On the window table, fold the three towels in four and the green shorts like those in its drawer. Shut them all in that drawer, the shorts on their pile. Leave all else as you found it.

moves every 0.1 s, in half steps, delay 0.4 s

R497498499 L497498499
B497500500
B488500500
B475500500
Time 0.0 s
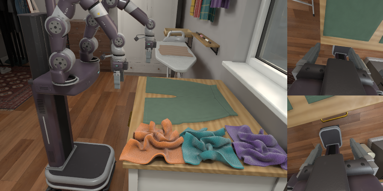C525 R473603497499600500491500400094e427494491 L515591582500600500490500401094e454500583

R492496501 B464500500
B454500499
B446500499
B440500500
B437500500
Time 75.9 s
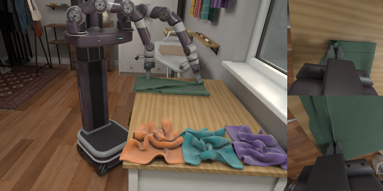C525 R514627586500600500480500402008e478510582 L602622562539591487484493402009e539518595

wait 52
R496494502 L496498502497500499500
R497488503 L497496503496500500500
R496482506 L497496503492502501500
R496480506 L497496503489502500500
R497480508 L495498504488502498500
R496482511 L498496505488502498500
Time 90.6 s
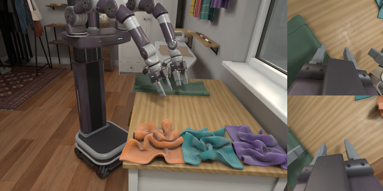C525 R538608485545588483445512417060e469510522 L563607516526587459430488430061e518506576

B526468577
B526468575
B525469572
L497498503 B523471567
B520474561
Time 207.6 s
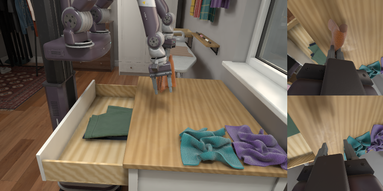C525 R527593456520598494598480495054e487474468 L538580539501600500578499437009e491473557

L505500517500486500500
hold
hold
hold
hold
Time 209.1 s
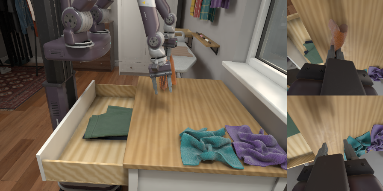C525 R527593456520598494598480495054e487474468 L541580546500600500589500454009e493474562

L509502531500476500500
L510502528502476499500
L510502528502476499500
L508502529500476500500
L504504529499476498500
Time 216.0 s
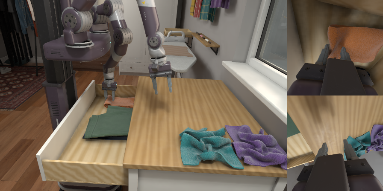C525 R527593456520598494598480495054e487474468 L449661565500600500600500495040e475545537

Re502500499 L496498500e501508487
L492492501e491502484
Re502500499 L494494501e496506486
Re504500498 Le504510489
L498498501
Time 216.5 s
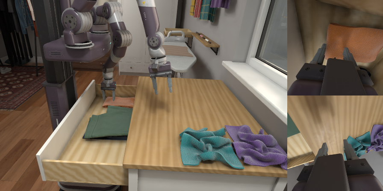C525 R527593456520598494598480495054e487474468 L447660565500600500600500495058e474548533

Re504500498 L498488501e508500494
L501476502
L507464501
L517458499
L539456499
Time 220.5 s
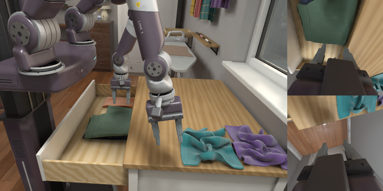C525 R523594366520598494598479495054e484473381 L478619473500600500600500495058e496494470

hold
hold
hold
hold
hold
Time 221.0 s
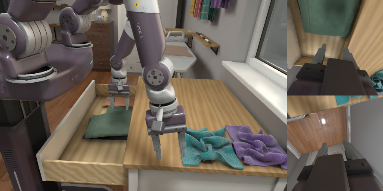C525 R523593354520598494598479495054e483473367 L478619461500600500600500495058e496494456

hold
hold
hold
L528488490
L560476478
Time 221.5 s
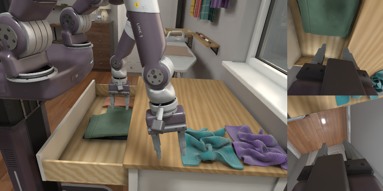C525 R523593355520598494598480495054e483473367 L478619461500600500600500495058e496494456

L579470471500502500500
L588468467
L592466467500502500500
L593466469
L591466468
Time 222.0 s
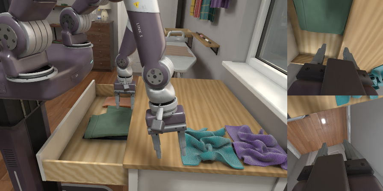C525 R523593355520598494598479495054e483473367 L486615458500600500600500495058e495490456

L586468467499504498500
L560482478499516498500
L532496488500530500500
L519502494500538500500
L517502495499538498500
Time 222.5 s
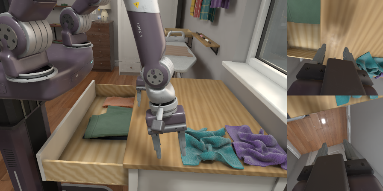C525 R523593355520598494598479495054e483473367 L512606448500600500600500493058e493482455

L519502494499538498500
L519502494500538500500
L517502495500538500500
L517502495499538498500
L517502495499536498500
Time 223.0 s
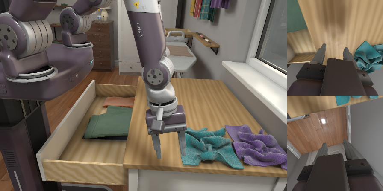C525 R523593355520598494598479495054e483473367 L521606444500600500593500464058e495484455

L517500495500536500500
L517500495500538500500
L517502495500538500500
L515502496500538500500
L515502496500538500500
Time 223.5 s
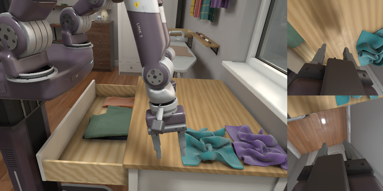C525 R523593355520598494598479495054e483473367 L526607442500600500574500433058e496487454

L515502496499536498500
L515500496499536498500
L515500496500538500500
L515502496500538500500
L515502496500538500500
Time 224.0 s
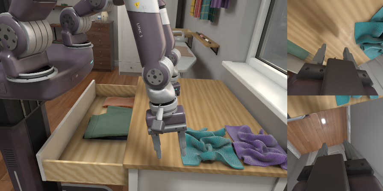C525 R523593355520598494598480495054e483473367 L531608440500600500545500411058e498490454

L515500496500538500500
L511500495500536500500
L513500494499536498500
L514500496499538498500
L512500497500536500500
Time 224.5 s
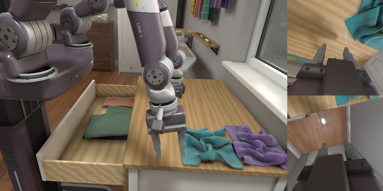C525 R523593355520598494598480495054e483473367 L536608439500600500510500401058e499493453

L506500499500520500500
L503500501500506500500
hold
L498498501
L498498501500502500500
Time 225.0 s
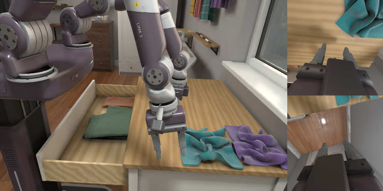C525 R523593355520598494598480495054e483473367 L540609437500600500477500403058e500495453

L504498498500516500500
R499498503 L510500498500530500500
R503500507 L512500497499536498500
R506504513501500502500 L512500497499538498500
R511506519 L512500497500538500500
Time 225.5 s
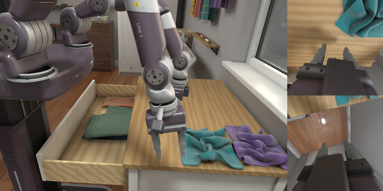C525 R523593355520598494598480495054e483473367 L540609437500600500473500404058e501496453

R515508524501500502500 L512502497500538500500
R515508526503500501500 L512500497500538500500
R515508526503500501500 L509500496500538500500
R515508526501500502500 L509500496500538500500
R515508526502500504500 L510500498500536500500
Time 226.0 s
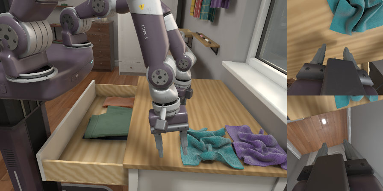C525 R525595358519598494598481495054e485475368 L544609436500600500442500419058e501499452

R515508526 L510500498500536500500
R515508526503500501500 L510500498500538500500
R514508527503500501500 L509500496499538498500
R514508527503500501500 L507500497499536498500
R515508526503500501500 L506500499500536500500
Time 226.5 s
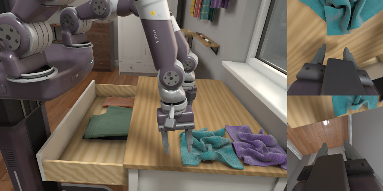C525 R530598364516599496598483494054e488478372 L547610435500600500417500444058e502502452

R517510525503500501500 L506500499500538500500
R515510526502500504500 L507500497500538500500
R515510524502500504503 L507498497500538500500
R512512523 L506498499500538500500
R510514524 L504500500500536500500
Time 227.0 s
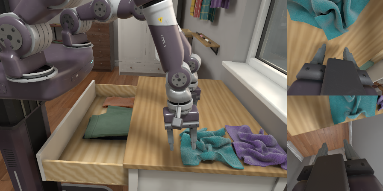C525 R534601371515599498599485494054e492482376 L550611434500600500403500478058e503504452

R512514523501500502500 L504500498500536500500
R512516523 L506498498500538500500
R511518521 L504500498500538500500
R511520519501500502500 L504500498499536498500
R508522518 L502498499497538499500
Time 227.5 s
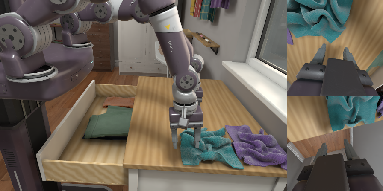C525 R539605377512599499599488494057e495487380 L552611433500600500401500514058e504507451

R506522519 L502498499500538500500
R505522517500500500500 L501498502500536500500
R506524515 L502500499500534500500
R506524515501500502500 L507514495497522497500
R506524515 L511530489494508492500
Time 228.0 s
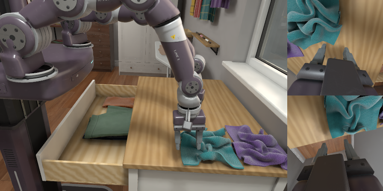C525 R542611383510599499599490494057e498494383 L554611432500600500413500548058e504508451

R504524509 L508536492494500492500
R500520504 L503532497494498492500
R499514503 L500524500495500493500
R496510502 L498514501497500497500
R498504501 L498506501
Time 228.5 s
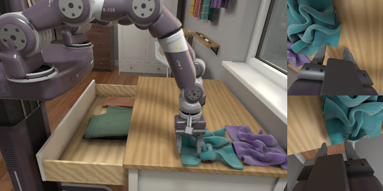C525 R544618387509600500599491494057e501501386 L556616430503600497424504565058e504512451

hold
L496498502
hold
R498500501500500500493 L497500499500500500497
R496508502499500503500 L498508494
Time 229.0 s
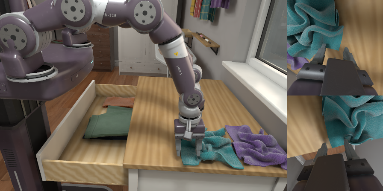C525 R544622387509600500599491494057e502505386 L557621430506600494424509565058e505516452

R496518502500500504500 L498518490
R496524502 L499522494
R498522501 L497522499
R496518502 L498518501500500500500
R498514501 L498514501
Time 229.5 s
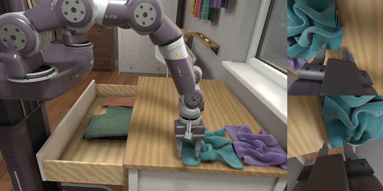C525 R544623387507600499600493494050e502506386 L556622429506600494424508565055e505517451

R498510501 L498510501
R498506501 L498506501
R496506500
hold
hold
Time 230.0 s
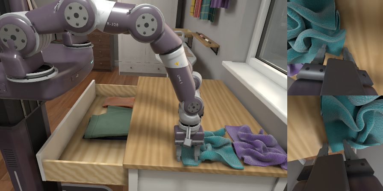C525 R544628387507600500600493494050e503512386 L557628429506600494424508565055e505524451

R500506500499500503493 L499504498501500502492
R504506500499500503486 L503504497500500500484
R506504499 L503504497
R506504499500500500479 L503502497501500502490
R506504499 L504502494501500502490
R508504499501500502473 L504504494501500502493
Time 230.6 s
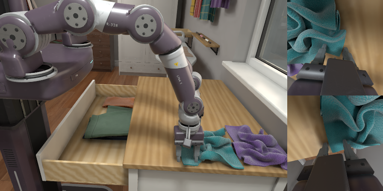C525 R544629387507600499600493493050e503513386 L557628428506600494424508565047e505525451

R504504500 L504502494
R502504499501500502492 L502502495500500500491
R504504500 L504504494500500500490
R504504500500500500492 L505502496500500500493
R506504499500500500492 L506502493500500500493
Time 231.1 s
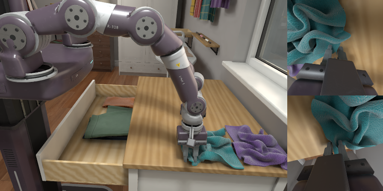C525 R547629387507600499600493494022e503514386 L559628427506600494424508565022e504528450

R506504499500500500494 L504502494
R504504498501500502494 L503502497
R500504500499500503494
hold
R497504499500500500500
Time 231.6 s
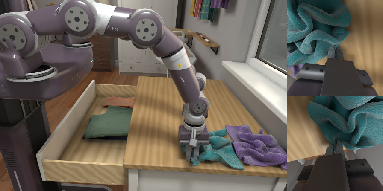C525 R549628387507600500600493494012e503515386 L560628425506600494424508565007e504531450

hold
hold
R497488499 L496486502504496498500
R497472499500500500500 L493470505505492496500
R496452500501498497500 L490454507500488496500
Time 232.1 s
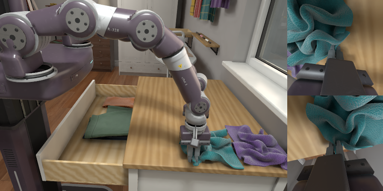C525 R549628387507600499600493493011e504515386 L561628425506600494424508565007e504532450

R494436501 L487440510498486496500
R489432500501500497500 L484434513499486498500
R489436500 L483438516497486499500
R489440500499500498500 L482440519497484499500
R489442500498500496500 L480440519497484499500
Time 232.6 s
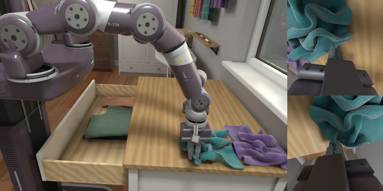C525 R550623387508600500600492494011e503509386 L560623425509600496421509561005e504522449

R485442500500500496500 L477442523498486501500
R483442501 L473442524498486501500
R480442500499500498500 L472442527499484498500
R478444501499500498500 L472444527499484498500
R477446501501500497500 L471446528498486501500
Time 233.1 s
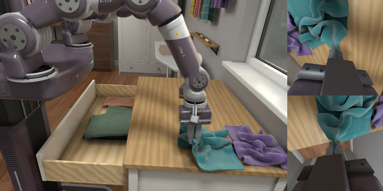C525 R547606386511599500599489494011e498493386 L556606430512599495413512548004e502501451

R477448503 L471446530498486501500
R477450503 L471446530498484501500
R477450501 L471448528499484503500
R476450499 L470450530499484503500
R474450500 L468450531500486500500
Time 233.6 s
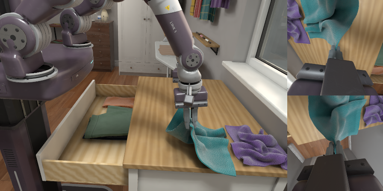C525 R542591386514599500599486494011e491479385 L549591437514599495408514536004e496484456

R470450502 L468450531500486500500
R468450503 L466450532499484503500
R468452503 L466452532499484503500
R467454503 L466454532499486503500
R467456503 L463454531500488500500
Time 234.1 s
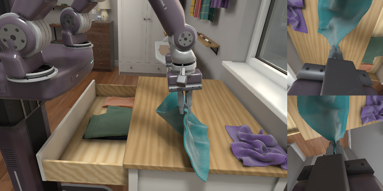C525 R536577387514599501599486494011e482467385 L541577445514599496404515522004e487470462

R465456504 L461454530500488500500
R462456503 L460456528
R460458504 L457458527
R457462506 L455462526
R455464506 L455464526
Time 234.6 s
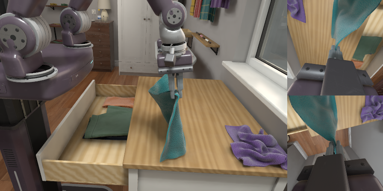C525 R528564387514599500599486494011e470457385 L532564454514599496401514508004e476458468

R457466506 L457466523503500501500
R460472504 L461470517e463476509
R468480503 L470478511
R479488502 L480486509
R490494502 L487494506
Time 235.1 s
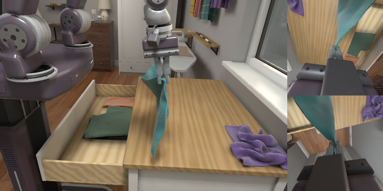C525 R517553389515599500599486494011e457449386 L521554461514599497401514505004e462450473

hold
hold
hold
hold
R496498500
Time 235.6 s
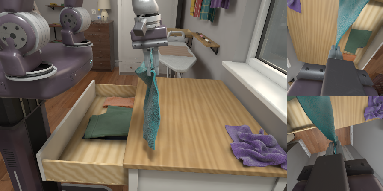C525 R510549390514599500599486494011e450446386 L514549465514599498401514505004e455446474

R495498498
hold
hold
R498498501
hold
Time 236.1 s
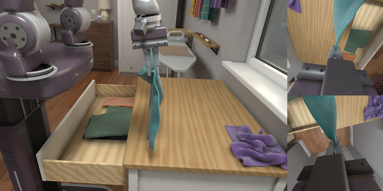C525 R510549390514599500599486494011e450446386 L514549465514599498401514505004e455446474

hold
hold
hold
hold
hold
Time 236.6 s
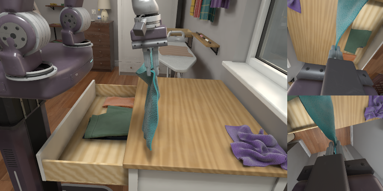C525 R510549389514599500599486494011e450446386 L514549465514599498401514505004e455446474

B500501500
B500508500
L498498501 B499522499
B498537499
B497548499
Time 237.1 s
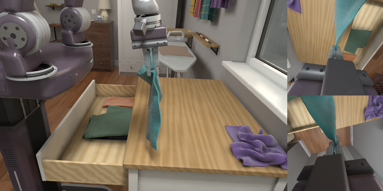C525 R510549389514599500599486494011e450446386 L514549465514599498401514505004e455446474

B497555499
B498556499
B498552499
B498543499
B498530500
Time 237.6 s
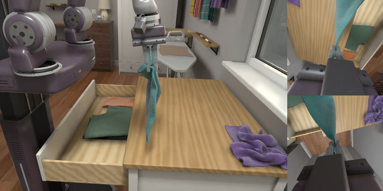C525 R510549403514599501599486494011e449446400 L514549478514599498401514506004e455446489

B499514500
R496500491502498499500
R498500490
hold
hold
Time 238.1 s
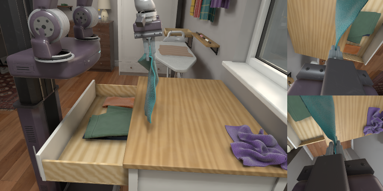C525 R510549430514599500599486494011e450446425 L515549505514599497401514506004e455446514

hold
hold
hold
hold
hold
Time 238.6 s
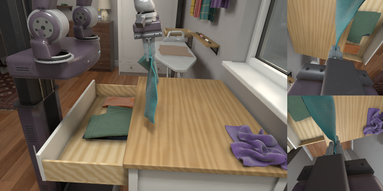C525 R510549429514599501599486494011e450446426 L514549504514599498401514506004e455446515

hold
hold
hold
hold
hold
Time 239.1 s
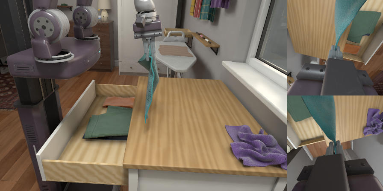C525 R510549429514599501599486494011e450446426 L514549504514599498401514506004e455446515

hold
hold
hold
hold
hold
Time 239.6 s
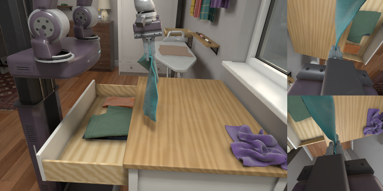C525 R510549430514599501599486494011e450446426 L514549505514599498401514506004e455446515

hold
hold
hold
hold
hold
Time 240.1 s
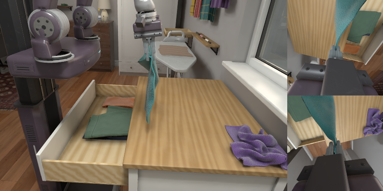C525 R510549429514599501599486494011e450446426 L514549505514599498401514506004e455446515

hold
hold
hold
hold
hold
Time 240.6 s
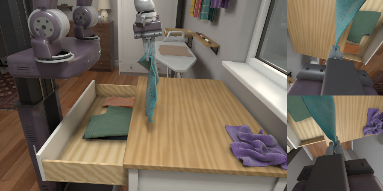C525 R510549429514599501599486494011e450446426 L514549505514599498401514506004e455446515

hold
hold
hold
hold
hold
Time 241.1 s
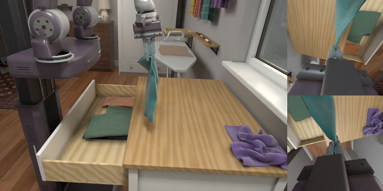C525 R510549429514599501599486494011e450446426 L514549505514599498401514506004e455446515

hold
hold
hold
hold
hold
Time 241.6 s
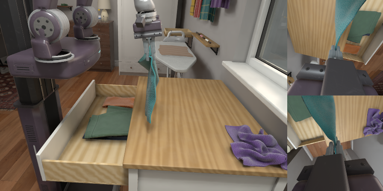C525 R510549429514599501599486494011e450446426 L514549505514599498401514506004e455446515

hold
hold
R498508496 L499508507
R497518493 L498518516
R500528489 L501526522502500499500
R503534488 L501532522
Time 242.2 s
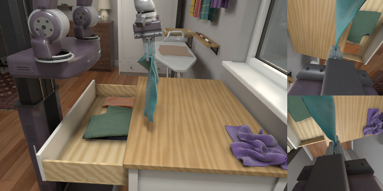C525 R510549429514599501599486494011e450446426 L514549505514599498401514506004e455446515

R507534491 L503534518
R510532493 L508534514
R519532494498500496500 L517532510501500497500
R526532495 L528530505500498496500
R531530496500500496500 L534530503500498496500
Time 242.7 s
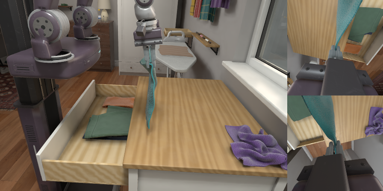C525 R511556427514599501599486494011e454448425 L515556509514599498401514506004e459447516

R535526496499500494500 L534528503500500496500
R535524496499500494500 L533526501499500494500
R533522497 L532522499499500494500
R533522497500500496500 L535520500
R536520498499500494500 L537520499500500496500
